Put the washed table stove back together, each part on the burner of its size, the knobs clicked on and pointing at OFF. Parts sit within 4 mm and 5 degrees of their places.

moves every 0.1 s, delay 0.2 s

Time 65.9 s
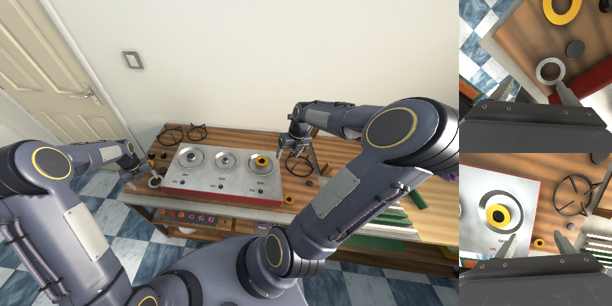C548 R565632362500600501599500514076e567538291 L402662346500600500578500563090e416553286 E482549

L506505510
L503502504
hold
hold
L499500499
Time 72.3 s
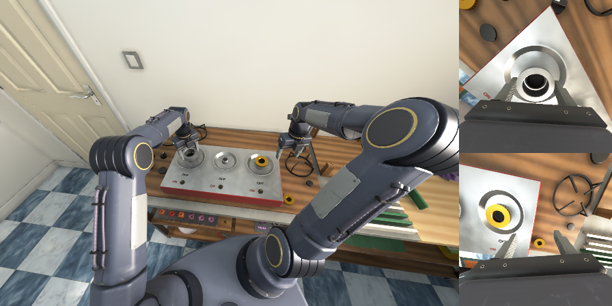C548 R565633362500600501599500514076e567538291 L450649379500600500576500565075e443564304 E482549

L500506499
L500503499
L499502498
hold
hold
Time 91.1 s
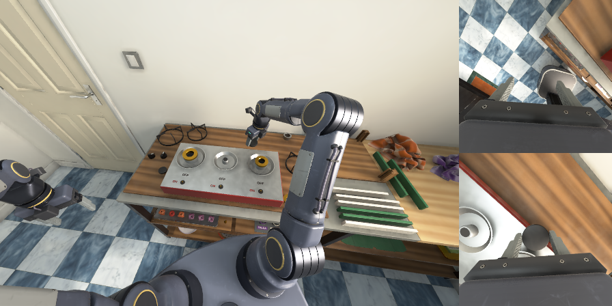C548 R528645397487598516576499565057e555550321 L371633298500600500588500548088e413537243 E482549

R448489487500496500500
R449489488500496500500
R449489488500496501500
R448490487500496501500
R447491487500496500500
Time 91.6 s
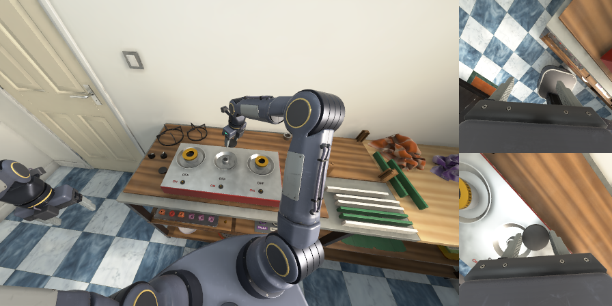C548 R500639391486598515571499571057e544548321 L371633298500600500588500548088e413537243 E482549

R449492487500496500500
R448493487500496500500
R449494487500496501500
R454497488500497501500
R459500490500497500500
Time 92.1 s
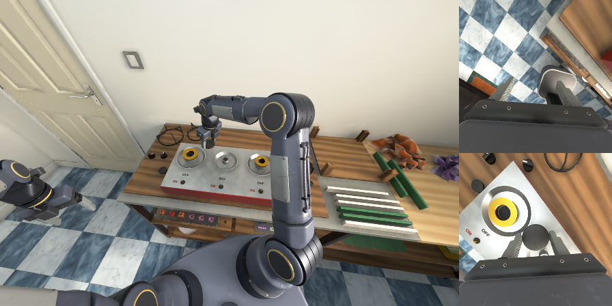C548 R472635385485598514565500576057e530550322 L371633298500600500588500548088e413537243 E482549

R468504492500498500500
R476507493500498501500
R487508496
R495506498
R500503500
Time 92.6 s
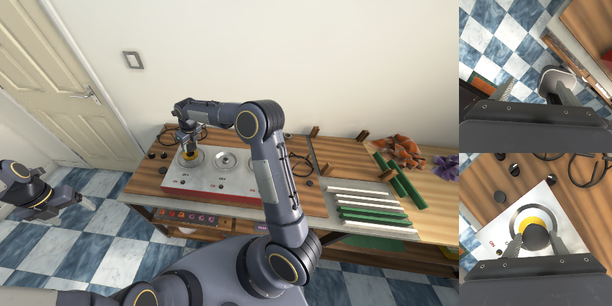C548 R452636380484598512562500579057e518555323 L371633298501600500588500548088e414537243 E482549

hold
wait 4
R502499499
hold
hold
hold
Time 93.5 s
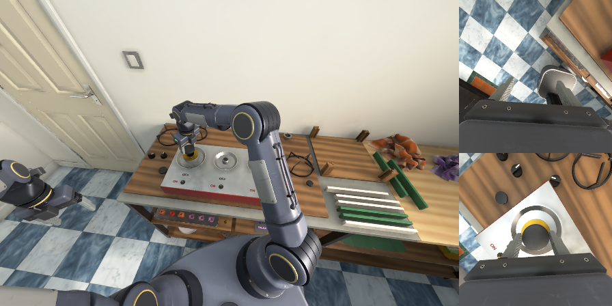C548 R450639380483598512561500579057e516556324 L371633298501600500588499548088e414537243 E482549

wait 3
R502505499
R502511499500499499500
R502512499
R501509499500500500500
R501506499
R501505499
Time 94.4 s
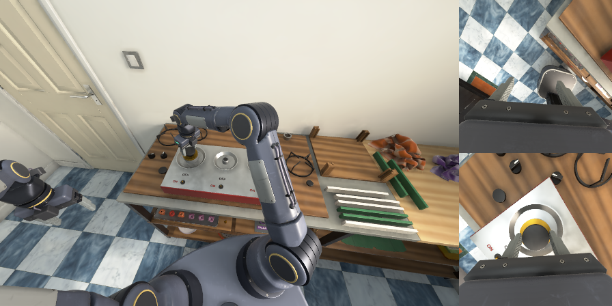C548 R450642380484598512560500580057e516557325 L371633297501600500588499548088e414537243 E482549

R501503499
R501502499
hold
hold
hold
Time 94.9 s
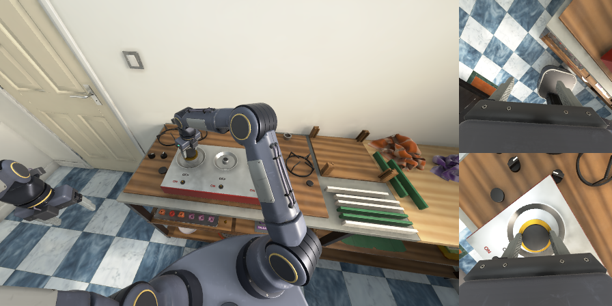C548 R450646380484598512561500579057e515558325 L371633297501600500588499548088e414537243 E482549

R501499499500500500513
hold
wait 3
R502500500
R501496500
R501490499
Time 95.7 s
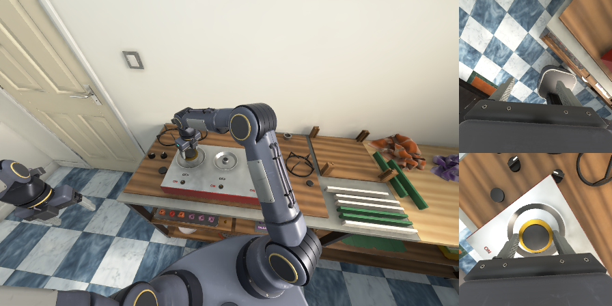C548 R450646380484598512561500579070e515558325 L371633298501600500588499548088e414537243 E482549

R497484498500499500500
R492481498
R486484497500498500500
R479492496500497500500
R472501495500496501500
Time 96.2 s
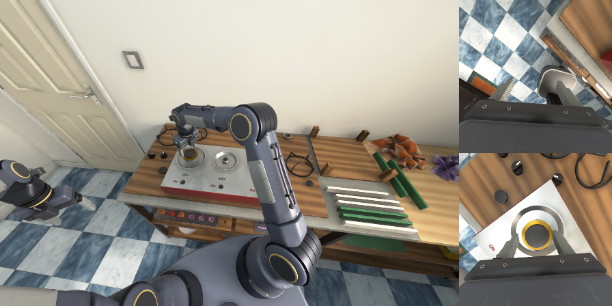C548 R448640379484598512560500580070e515557324 L371633298501600500588500548088e413537243 E482549

R465509495501495501500
R462517494501494500500
R459522493500494500500
R459526494500494501500
R461529494501494501500
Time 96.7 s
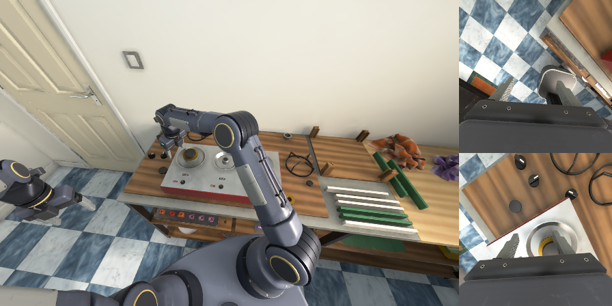C548 R432642377483598511553500585070e503565325 L371633298501600500588500548088e414537243 E482549

R464532494501495501500
R469533495501496500500
R478531496501497500500
R486528497500498501500
R494520499500499501500
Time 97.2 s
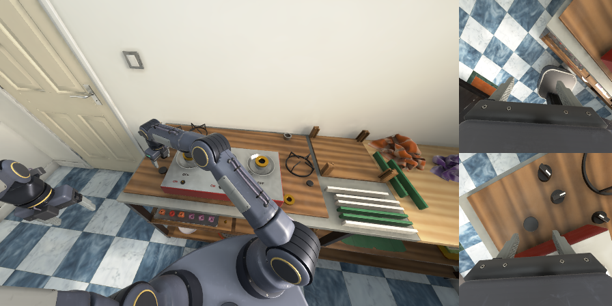C548 R412658374482598510545499589070e487585325 L371633298501600500588500548088e414537243 E482549

R498513499
R500505500
hold
R502499499
R502499499
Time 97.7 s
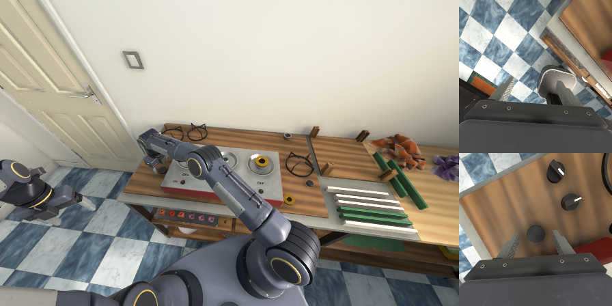C548 R408668374482598509543500590070e482595325 L371633298501600500588499548088e414537243 E482549

hold
hold
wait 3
R501505499500499501490
R501510498
R502513499
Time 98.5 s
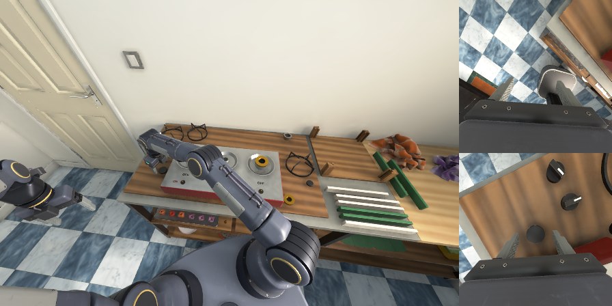C548 R408668374482598509543499590070e482594325 L371633298501600500588499548088e414537243 E482549

R502512499
R501510499
R501506499
hold
hold
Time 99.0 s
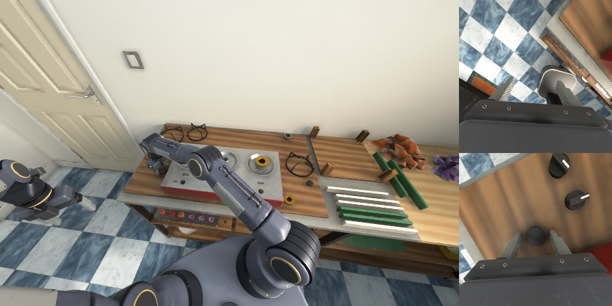C548 R408674374481598509542500591060e482597326 L371633298501600500588499548088e414537243 E482549

hold
R501499499500500500460
R501499499500500500460
R501499499500500500460
R501499499500500500460
R501499499500500500490
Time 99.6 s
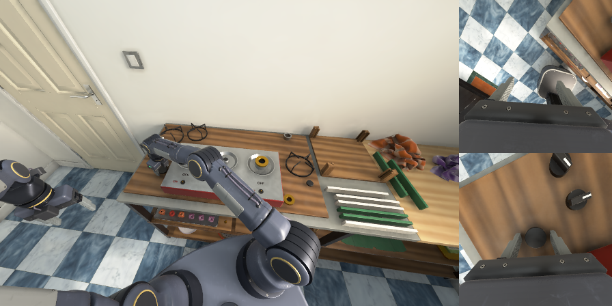C548 R408675374481598509542500591053e482598326 L371633298501600500588499548088e414537243 E482549

R501499499500500500490
R501495499500500500490
R502488499
R503477500
R505467499
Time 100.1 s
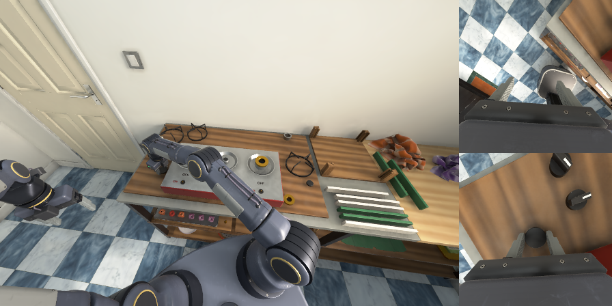C548 R408673374481598509542500591045e482597326 L371633297501600500588499548088e414537243 E482549

R508460499
R513459499500501500500
R518462499
R522465498500501500500
R525470498500501500500
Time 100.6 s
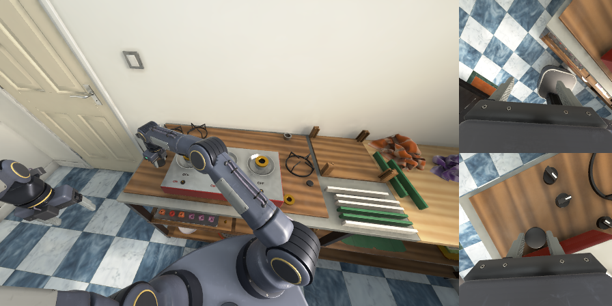C548 R412657374481598509543500590045e486586325 L371633298501600500588499548088e414537243 E482549

R528474498500501500500
R531478498500502500500
R535480498
R539483498500502500500
R542486498
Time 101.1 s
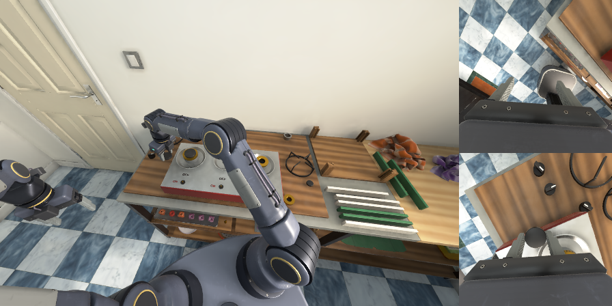C548 R425643373481598510545499589045e498568324 L371633298501600500588499548088e414537243 E482549

R546489498499502500500
R551491497499502500500
R554493497500503500500
R556495497
R555496497500502500500
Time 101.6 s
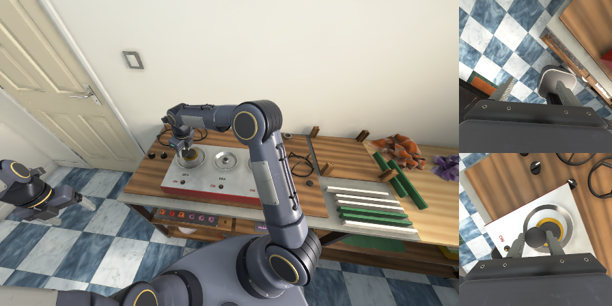C548 R449637372481598510548500587045e517554322 L371633298501600500588499548088e414537243 E482549

R555496497500503499500
R556496497500503499500
R556497497499503500500
R557497497499503500500
R555496497500502500500
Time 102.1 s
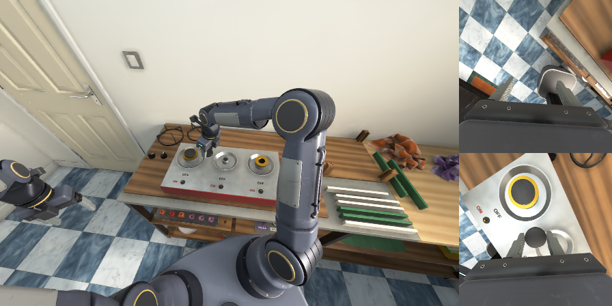C548 R481635371482598511553500585045e541543313 L371633298501600500588499548088e413537243 E482549

R555496497500502500500
R556497497500503500500
R556498497500503499500
R555499497500503499500
R554500497
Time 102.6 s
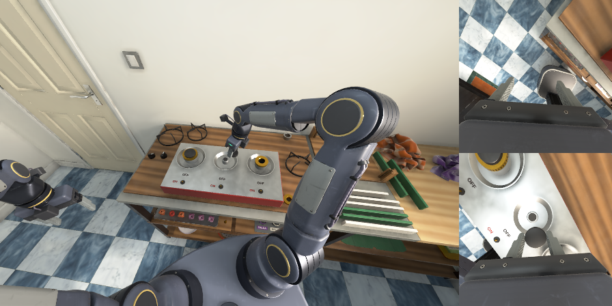C548 R508634369482598512557500582045e554540305 L371633298501600500588499548088e413537243 E482549

R554502497500502500500
R547504498500503500500
R537507498
R524508498
R513508499
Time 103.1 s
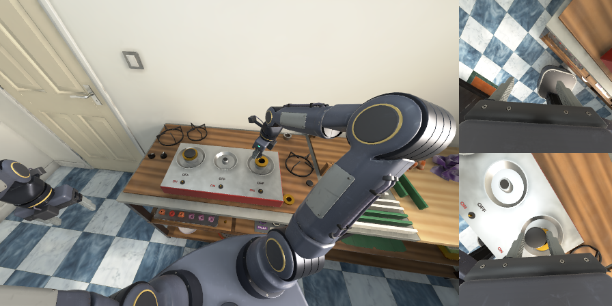C548 R536636368483598513560500580045e564538296 L371633298501600500588500548088e413537243 E482549

R506505499500501500500
hold
hold
hold
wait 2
R499499499
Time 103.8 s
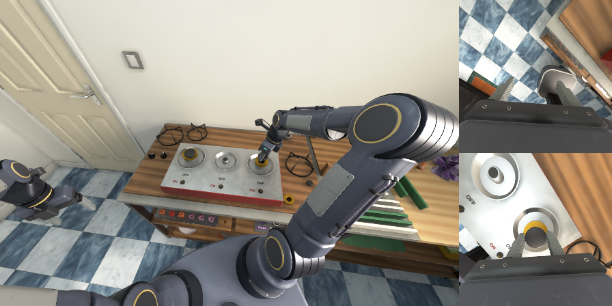C548 R539638368483598513561500579045e565538297 L371633298500600500588500548088e413537243 E482549

hold
R499499499
hold
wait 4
R501507499
R502513499500499499500
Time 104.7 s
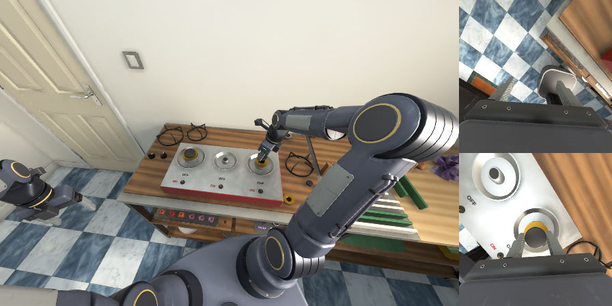C548 R539638368483598513561500579045e565538297 L371633298500600500588500548088e413537243 E482549

R502513499
R501510500
R501507499
R501505499
R500503499
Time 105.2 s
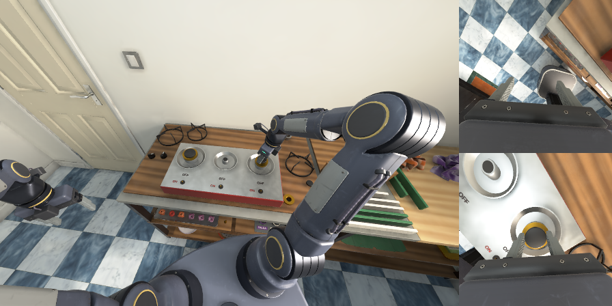C548 R539644368484598513560500580045e564539300 L371633298500600500588500548088e413537243 E482549

R500503499
hold
hold
R501500499500500500513
hold
hold
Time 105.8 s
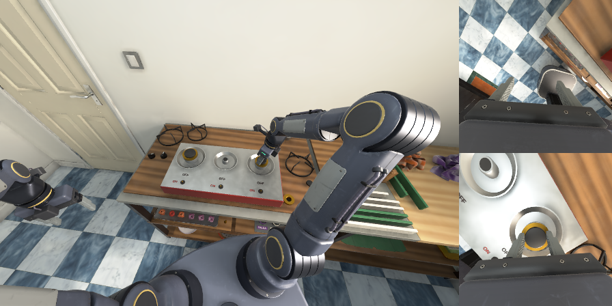C548 R539646368484598513560500580045e564540301 L371633298501600500588500548088e413537243 E482549

hold
R500498499
R501493499
R503488500
R509486503500501499500
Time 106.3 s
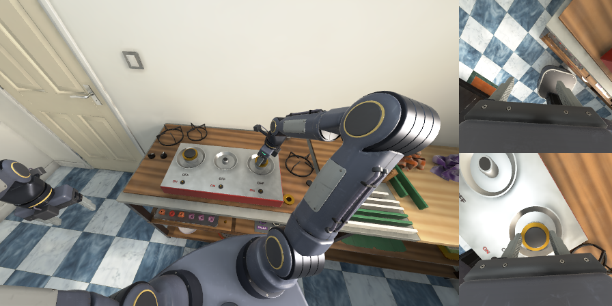C548 R540646368484598512560500580058e564540300 L371633298501600500588500548088e413537243 E482549

R516488507499503498500
R526493511498504498500
R534499513497505498500
R541506516497505497500
R544510517497506496500
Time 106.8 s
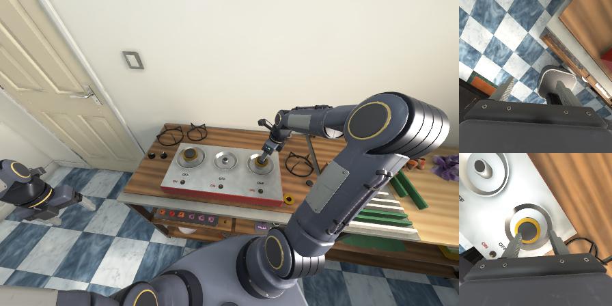C548 R546640371487598512563499577058e565540300 L371633298501600500588500548088e413537243 E482549

R546514518497506496500
R545515518497506496500
R545516518497506497500
R545517517497506497500
R543517516497506497500
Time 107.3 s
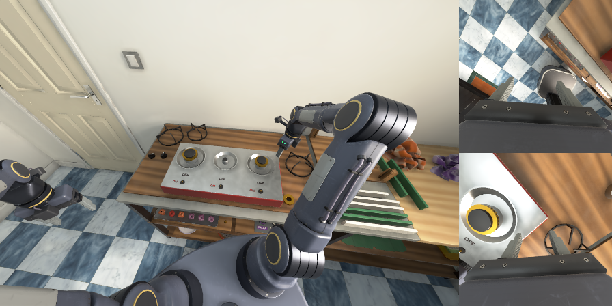C548 R569646381494600506571500570058e567546311 L371633298500600500588500548088e413537243 E482549

R540517516497506497500
R532515512498505497500
R523513508499503498500
R514509505500502498500
R506506502500501499500
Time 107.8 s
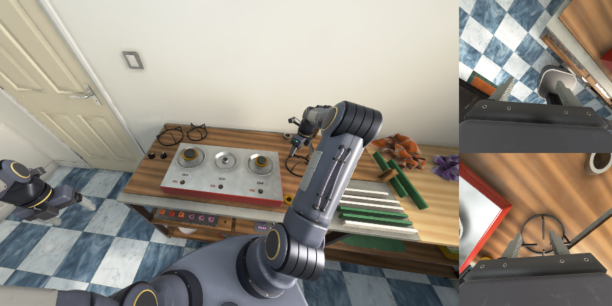C548 R590655389499600501578501563058e571558323 L371633298500600500588500548088e413537243 E482549

R501502500
hold
hold
R500499499
hold
hold
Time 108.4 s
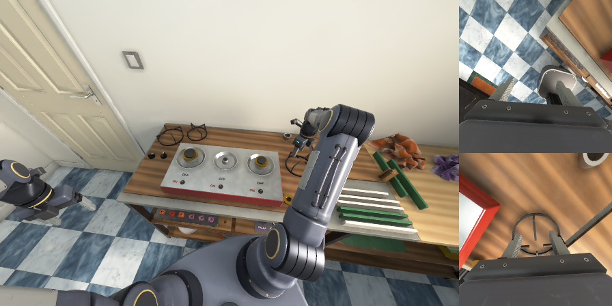C548 R594659391500600500579500561058e572561326 L371633298500600500588500548088e413537243 E482549

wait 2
R499505499500500500462
R498512499
R499516499
R500515498
R500511498
R499506499
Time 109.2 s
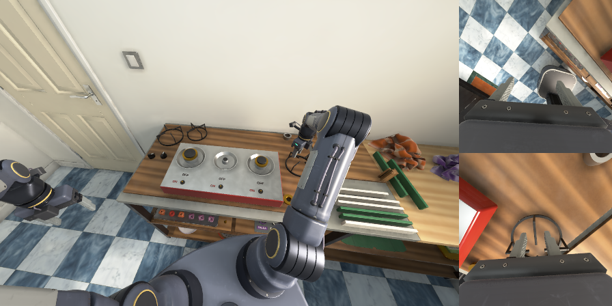C548 R594664391500600500579500561029e572563328 L371633298500600500588500548088e413537243 E482549

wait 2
R500499499
hold
R500499499500501500480
hold
R500499499500500500500
hold
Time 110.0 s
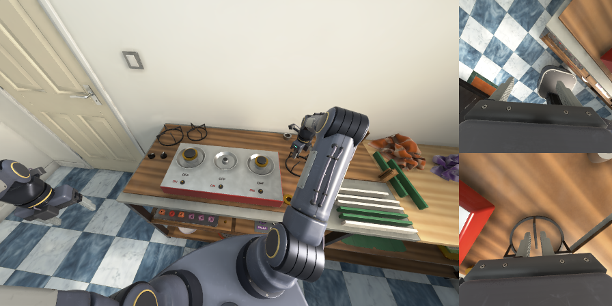C548 R594666391500600500579500561020e573564329 L371633298500600500588500548088e413537243 E482549

hold
hold
R500498499
R500493499
R499485499
R497474498
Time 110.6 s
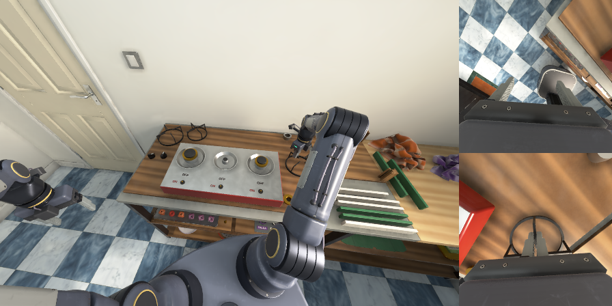C548 R594666391500600500579500561005e573564329 L371633298500600500588500548088e413537243 E482549

R493465497
R488463496
R483464495
R478467494
R473468493
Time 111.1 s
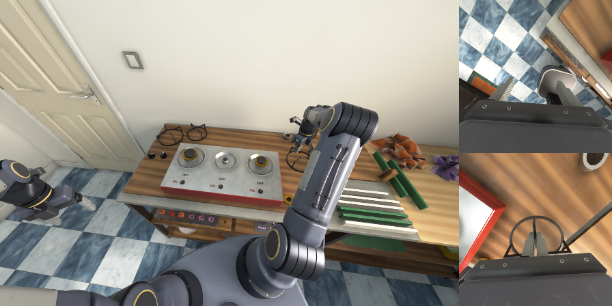C548 R590652390500600500579500561004e570556322 L371633298500600500588500548088e413537243 E482549

R468470491
R463471490
R459473489
R456476488
R454479488
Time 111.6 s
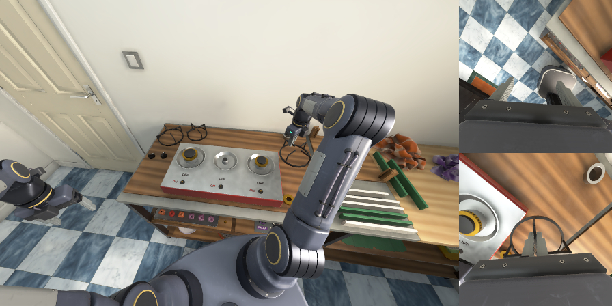C548 R576637386500600500580500561004e565548315 L371633298500600500588500548088e413537243 E482549

R453480487
R452482487
R455486488
R459492489
R465498490
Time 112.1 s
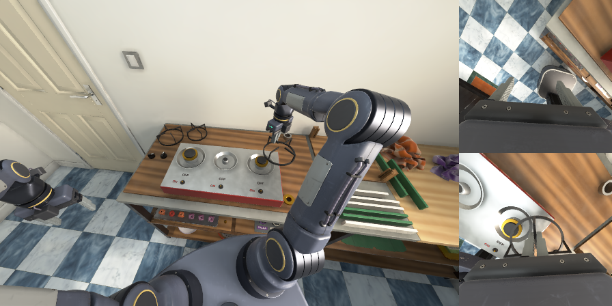C548 R551627380500600500580500561004e560541307 L371633298500600500588500548088e413537243 E482549

R475505493
R482511495
R492510497
R498507498
L501499499
